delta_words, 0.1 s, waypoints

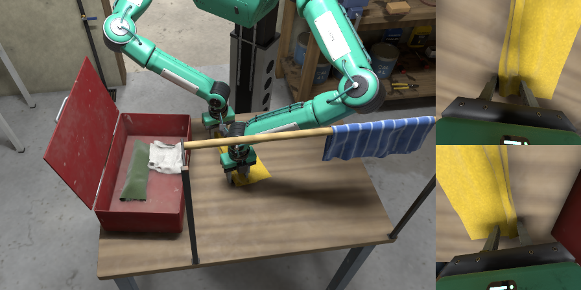R -2 1077 943, 0 100 0, -95 0 -33, 38. L 64 1077 756, 1 100 -1, 95 -1 32, 51. Base. Camera 1091, 0 77 64, 100 0 0

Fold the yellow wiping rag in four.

R left 2 down 2 cw 1 close 5 L left 2 down 4 cw 1 close 5 B500500499
